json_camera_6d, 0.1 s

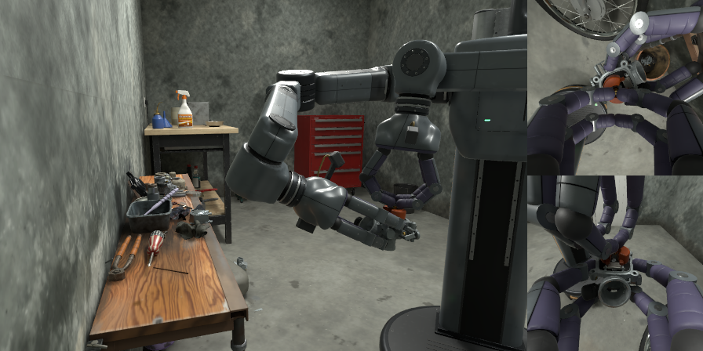R 219 101 644, 89 40 22, 19 10 -98, 53, tips 22 -36 176, 22 35 175, -22 11 174, -22 -16 173. L 251 62 664, -11 98 15, -94 -15 31, 1, tips 22 10 156, 22 -10 156, -22 -7 155, -22 7 155. Camera 337, 0 -98 -18
{"right": {"position": [0.219, 0.101, 0.644], "rotation": [0.412, -0.911, -0.013, 0.193, 0.101, -0.976], "gripper": 0.053, "thumb": [0.022, -0.036, 0.176], "index": [0.022, 0.035, 0.175], "middle": [-0.022, 0.011, 0.174], "ring": [-0.022, -0.016, 0.173]}, "left": {"position": [0.251, 0.062, 0.664], "rotation": [-0.325, 0.104, -0.940, -0.939, -0.155, 0.307], "gripper": 0.001, "thumb": [0.022, 0.010, 0.156], "index": [0.022, -0.010, 0.156], "middle": [-0.022, -0.007, 0.155], "ring": [-0.022, 0.007, 0.155]}}

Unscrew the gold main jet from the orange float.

{"right": {"position": [0.219, 0.100, 0.644], "rotation": [0.410, -0.912, -0.013, 0.193, 0.101, -0.976], "gripper": 0.038, "thumb": [0.021, -0.012, 0.168], "index": [0.023, 0.003, 0.163], "middle": [-0.021, -0.002, 0.169], "ring": [-0.021, -0.009, 0.171]}, "left": {"position": [0.248, 0.062, 0.665], "rotation": [-0.198, 0.122, -0.972, -0.973, -0.143, 0.180], "gripper": 0.000, "thumb": [0.023, 0.004, 0.153], "index": [0.022, 0.000, 0.150], "middle": [-0.022, 0.001, 0.151], "ring": [-0.022, -0.001, 0.151]}}
